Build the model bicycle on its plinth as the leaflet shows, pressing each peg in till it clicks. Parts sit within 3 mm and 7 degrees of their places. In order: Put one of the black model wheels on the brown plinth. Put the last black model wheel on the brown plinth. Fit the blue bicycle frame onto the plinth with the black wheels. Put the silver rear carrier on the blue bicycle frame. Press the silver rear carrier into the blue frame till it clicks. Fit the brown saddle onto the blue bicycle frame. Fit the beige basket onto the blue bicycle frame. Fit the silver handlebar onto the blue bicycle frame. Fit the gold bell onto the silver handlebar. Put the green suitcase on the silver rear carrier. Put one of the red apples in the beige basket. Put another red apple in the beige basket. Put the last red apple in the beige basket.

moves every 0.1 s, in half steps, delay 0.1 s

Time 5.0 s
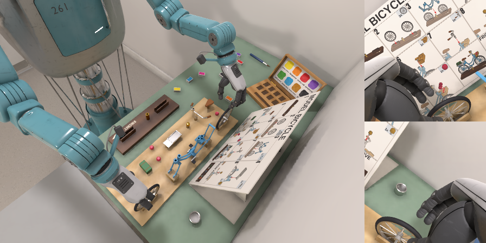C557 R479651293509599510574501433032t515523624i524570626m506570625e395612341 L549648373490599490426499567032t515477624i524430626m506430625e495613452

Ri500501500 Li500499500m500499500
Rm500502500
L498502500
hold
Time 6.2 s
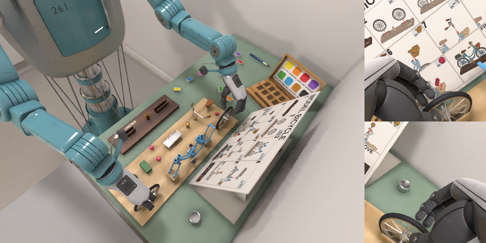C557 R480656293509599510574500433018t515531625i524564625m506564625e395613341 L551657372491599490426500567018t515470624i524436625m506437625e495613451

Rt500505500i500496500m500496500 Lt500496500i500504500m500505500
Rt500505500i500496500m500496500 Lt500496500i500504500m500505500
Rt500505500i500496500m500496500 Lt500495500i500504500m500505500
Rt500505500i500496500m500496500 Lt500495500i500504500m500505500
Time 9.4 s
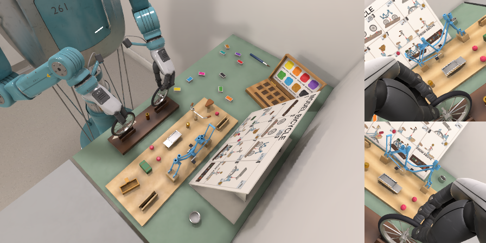C557 R455647353509599510574500433003t516539624i524557625m507557625e367632368 L489647390489599491426498568003t516463625i523444625m506446626e467632475

hold
L500500500500502500500
R500502500500500496500 L500502500497510494500
R500504500499502494500 L500502502495516491500
R498504500 L498504502495512493500
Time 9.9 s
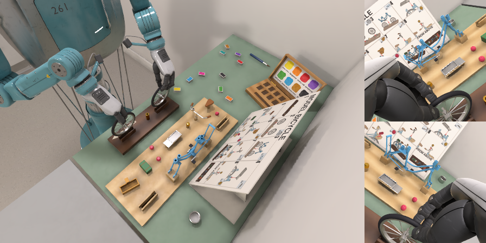C557 R455648353511599510574499433003t516539624i524557625m507557625e366632368 L489648390491599490430500571003t516463625i523444625m506446626e467632476

R498504502498500498500 L498504500
R500510500 L500510500
R500514500500500500500 L500514500
R500510500 L500510500
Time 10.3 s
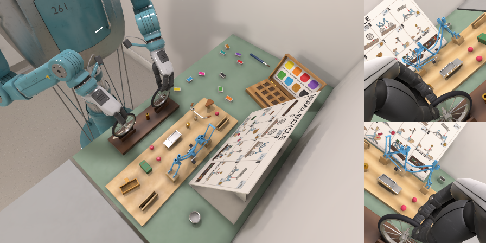C557 R455649353512599509574497433003t516539624i524557625m507557625e365632369 L489649390492599489432503574003t516463625i523444625m506446626e467632479

R500504500 Lt499487496m500509495
hold
hold
hold
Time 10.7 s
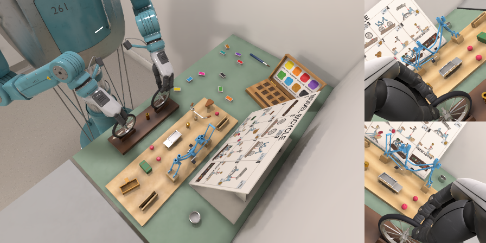C557 R455650354512599509574497432003t516539624i524557625m507557625e364633369 L489650390492599489432503574003t515463625i523444625m506446625e467632480

R500508500 L500508502
R500516500e491498495 L502516502
R500520500 L502520500
R500518498 L500518500
R500510500
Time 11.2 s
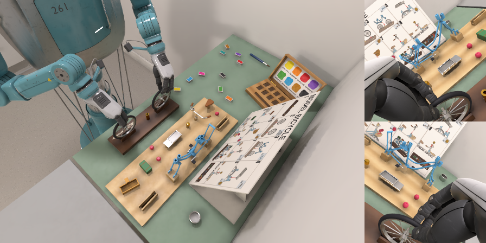C557 R455653353512599509574497433003t516539624i524557625m507557625e363632369 L489653390492599489432503574003t515463625i523444625m506446625e467632481

L500504500
hold
hold
hold
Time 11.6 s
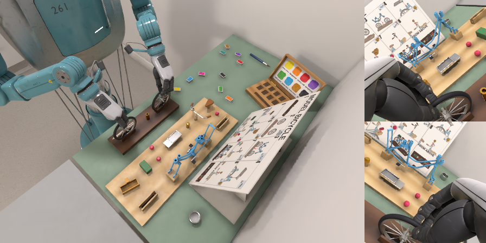C557 R455654353512599509574497432003t516539624i524557625m507557625e362632369 L489655390492599489432503574003t515463625i523444625m506446625e466632482

R500502500t501506498i499497499m499497499 L500500500t500493498i500503499m500504498
Rt500501500i500499500m500499500 L500502500t500499500i500501500m500501500
Rt500499500i500501500m500501500 Lt500501500i500499500m500499500
Rt500499500i500502500m500502500 Lt500502500i500498500m500498500
Rt500498500i500503500m500503500 Lt500502500i500497500m500498500
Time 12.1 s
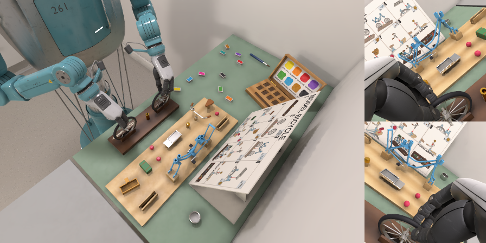C557 R455654353512599509574497432006t516537625i524558626m507558625e362632369 L489655390492599489432503573006t516465625i524443626m507445626e466632482

R500498500t500498500i500503500m500503500 L500498500t500502500i500497500m500497500
R498478498t500491500i500508500m500508500 L502476498t500507500i500492500m500491500
R496456497500496498500t500486500i500513500m500513500 L507456491t500511499i500487500m500486500
R484448488500484498500t500483500i500515500m500516500 L524454467502498500500t500511499m500487500e534492445
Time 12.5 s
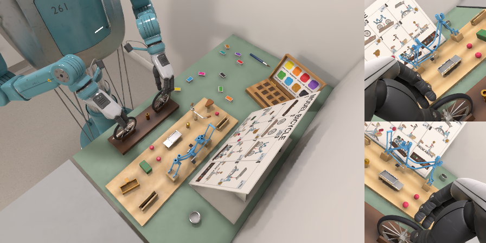C557 R455651353512599509574497433017t516532625i524564625m507564625e363632369 L489651389492599489432503573016t516469625i524438625m507439625e467632481

R473450477500472496500m500510500 L541462439504498498500e546486420
R468458472499466494500 L552472419506496497500e561472410
R469464474499464494500 L557484410508496497500e570458413
R469468476500464496500 L561492408507494495500e576444418
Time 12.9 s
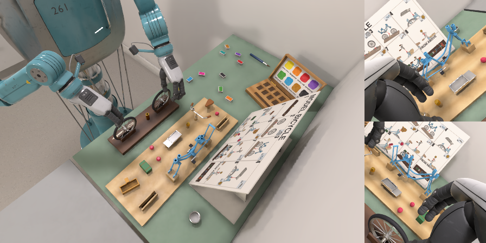C557 R449641349514598511586494449043t515518625i524576626m507576625e358629360 L498644376494599492431502572035t515478624i524428626m507428626e476629466

R471472477500464496500 L561498408505494495500e573434422
R471472477501464494500 L563504410505494495500e553434421
R471472475501464494500 L563510410505494495500e524440416
R469474476499462494500 L560516412503494496500
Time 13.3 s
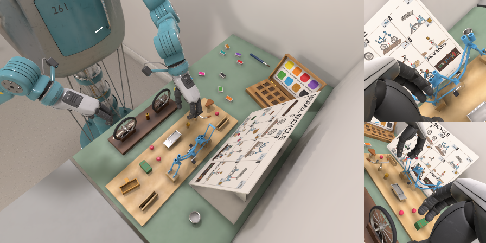C557 R443635344514598514596490474044t515517625i524577626m507576625e349622349 L512644357497600498428500569035t515479624i524428626m507428626e490615448

R467472474499462494500 L556524416503496496500
R464468472501464494500 L543528438
R464466470501468494500 L527528460
R467468474500478496500 L514520480
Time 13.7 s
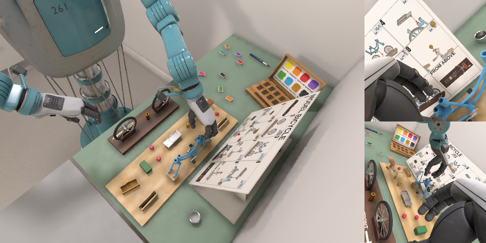C557 R436629338514598517599486500044t515517625i524577626m507576625e340613340 L522649342499600501426499567035t515479624i524428626m507428626e489604431

R471472479500486498500
R482484488
hold
R500500500
